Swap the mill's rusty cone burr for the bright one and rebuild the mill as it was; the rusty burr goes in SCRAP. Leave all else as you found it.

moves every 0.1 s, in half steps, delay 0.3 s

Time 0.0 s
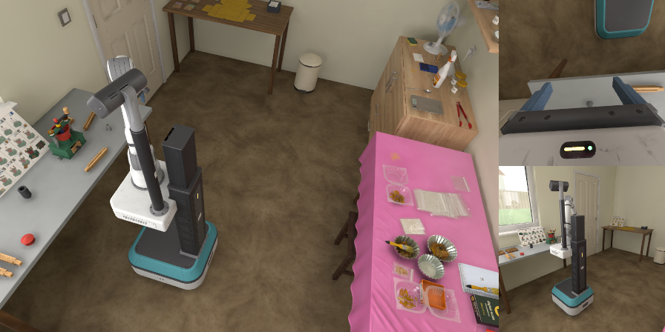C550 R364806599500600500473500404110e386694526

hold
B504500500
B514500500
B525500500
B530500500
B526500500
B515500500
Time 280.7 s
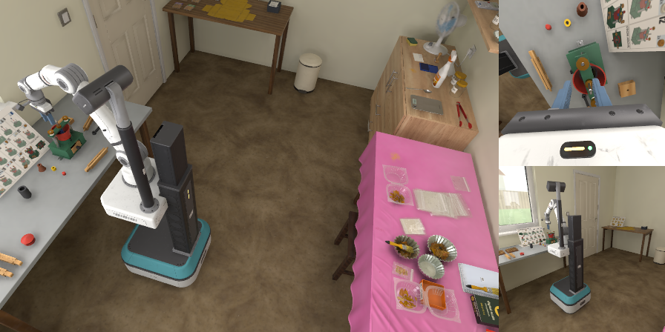C550 R260802555501600500408500540037e336703520

R488558434499394498500
R488570437498394501500
R489584441498402501500
R491596447500414500500
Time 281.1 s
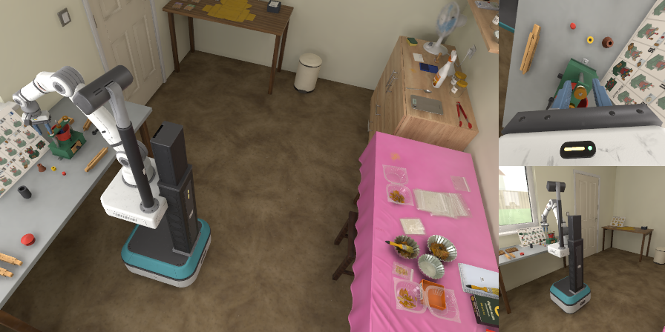C550 R257810541501600501407501463037e333703515

R492604459500432500500
R495606469498448501500
R497604480497464500500
R498598487500478500500
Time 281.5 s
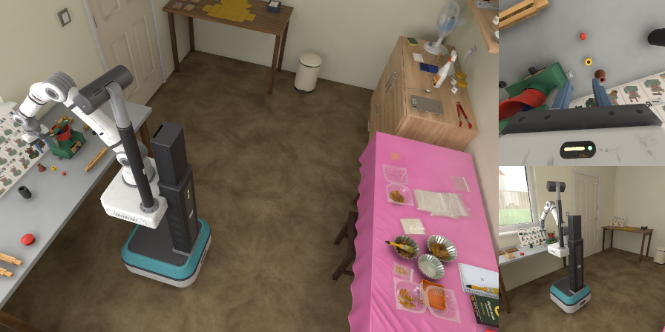C550 R255829529500600501451501413037e325708512

R500574493500490500500
R500548497
R500520500
R500506500
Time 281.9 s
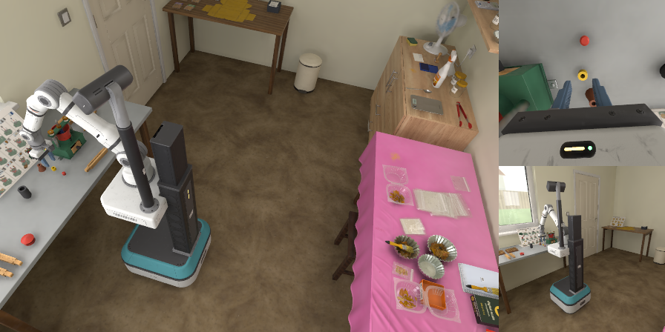C550 R254850525501600500472500404037e313718512

hold
hold
R500514500
R500528500
R500530500
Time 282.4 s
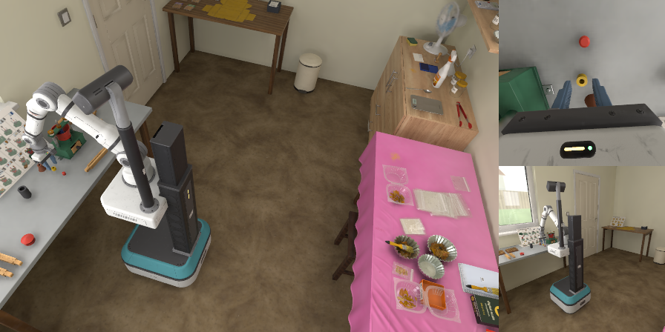C550 R254855524501600500473500404037e310722513

R500520500
R501510502
hold
R500500500
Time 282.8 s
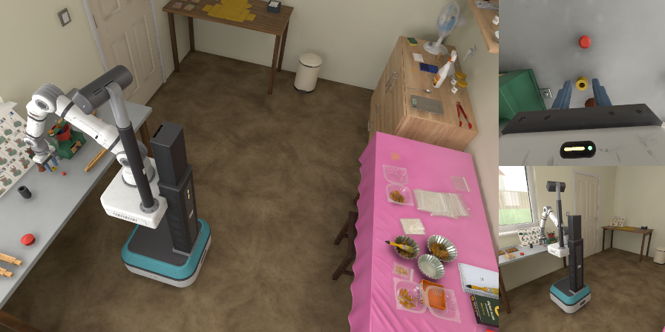C550 R254859524501600500473500404037e307725513

R500500500500498500463
hold
R500500500500500500500
hold
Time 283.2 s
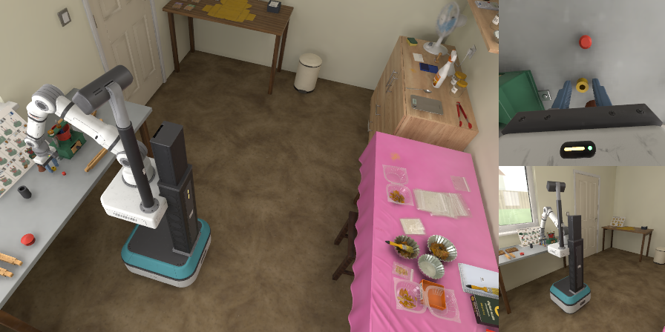C550 R254860525501600500473500404037e307726514

hold
hold
hold
hold
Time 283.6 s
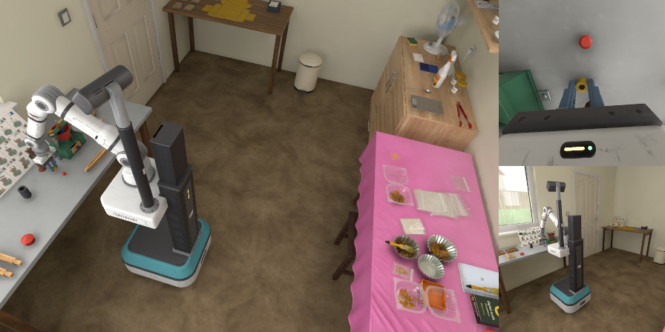C550 R254861525501600500473500404020e307726514

R500476500
R500450500
R501420502
R502400506
R503388510
R504386515
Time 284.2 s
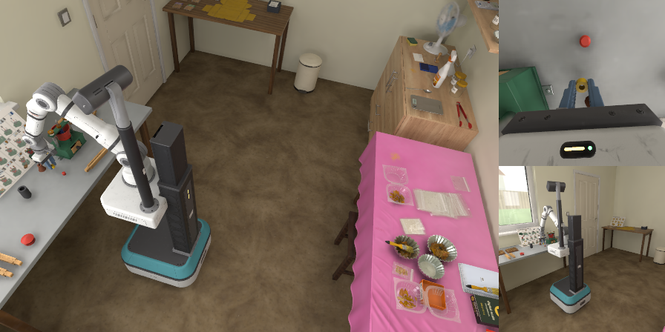C550 R254854525500600500473500404020e309723513

R503388520
R505390526
R506392535
R508396544
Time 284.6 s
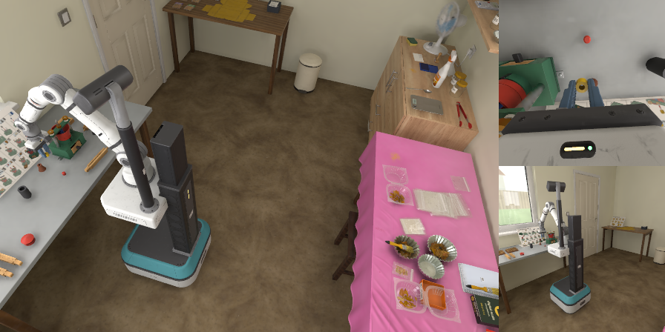C550 R255830527500600500473500404020e321711511

R509404556
R510410564
R513422578
R514438589
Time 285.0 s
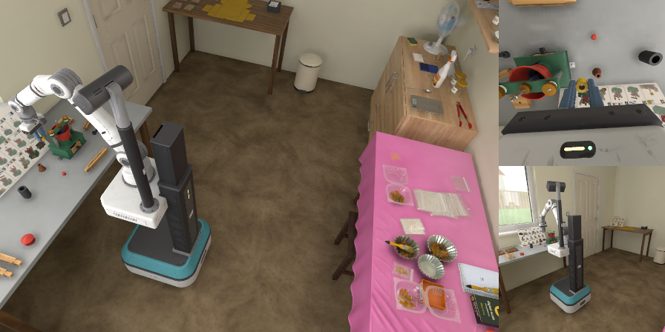C550 R256808535500600500473500404020e332703512

R517466600
R517490600
R514516576
R509530546
